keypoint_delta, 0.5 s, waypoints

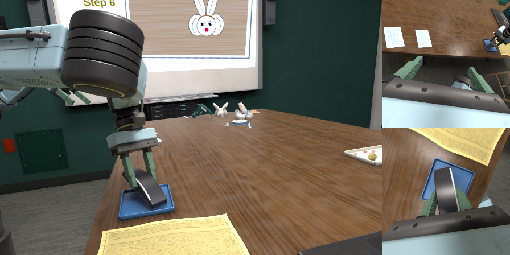R -134 247 550, 20 92 -33, -71 -9 -69, 44. L -456 84 981, 74 65 -15, -8 -13 -99, 110. Camera 298, -1 22 98, 100 7 0

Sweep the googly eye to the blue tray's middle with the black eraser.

R467501517496500497505501504 L500500500
